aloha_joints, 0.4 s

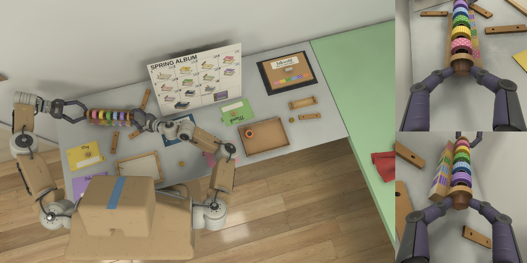R joints 60 18 -67 97 -32 -21 110, 475 90 55, 39 83 -40, 75 -3 66, 24, tips 0 -21 145, 0 19 146. L joints 101 36 -126 35 -66 82 94, 492 329 57, 1 -79 -61, -100 5 -8, 24, tips 0 21 145, 0 -19 146. Torso joints 387. Base. Camera 101 -214 1264, 24 -1 -97, 0 -100 1
[1.756, 0.634, -2.202, 0.614, -1.155, 1.423, 1.643, 0.19, 0.000, 0.021, 0.145, 0.000, -0.019, 0.146, 1.056, 0.321, -1.161, 1.699, -0.555, -0.371, 1.914, 0.19, 0.000, -0.021, 0.145, 0.000, 0.019, 0.146, 0.387, 0.000, 0.000, 0.000]

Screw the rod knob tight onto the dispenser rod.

[1.589, 0.930, -1.578, 0.979, -1.210, 0.907, 1.556, 0.06, 0.000, 0.007, 0.140, 0.000, 0.003, 0.137, 1.122, 0.277, -1.102, 1.588, -0.751, -0.253, 2.158, 0.05, 0.000, -0.008, 0.140, 0.000, 0.000, 0.138, 0.388, 0.000, 0.000, 0.000]
